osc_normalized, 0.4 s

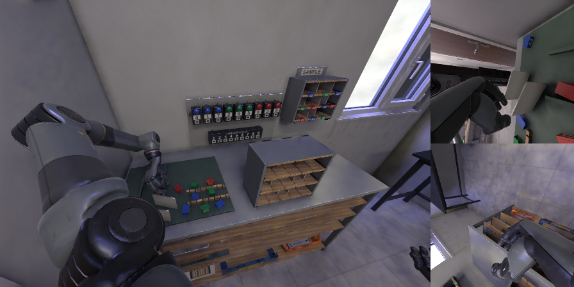R 676 -268 176, 86 49 11, 24 -20 -95, 40, tips 17 19 123, 26 75 125, 6 75 125, -15 75 121. L 272 525 136, 30 -50 -81, 89 46 5, 19, tips 17 -29 123, 25 -65 125, 6 -65 125, -13 -40 66. Base. Head 44 33. Camera 115 62 650, 61 58 -54, 69 -72 0

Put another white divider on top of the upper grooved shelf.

[0.002, 0.002, 0.002, 0.000, 0.000, 0.000, 0.19, 0.000, 0.000, 0.000, 0.000, 0.000, 0.000, 0.000, 0.000, 0.000, 0.000, 0.000, 0.000, -0.239, 0.277, -0.091, 0.007, -0.008, -0.011, 0.59, 0.000, 0.000, 0.000, 0.000, 0.000, 0.000, 0.000, 0.000, 0.000, 0.000, 0.000, 0.000, 0.000, 0.000, 0.000, 0.000, 0.000]
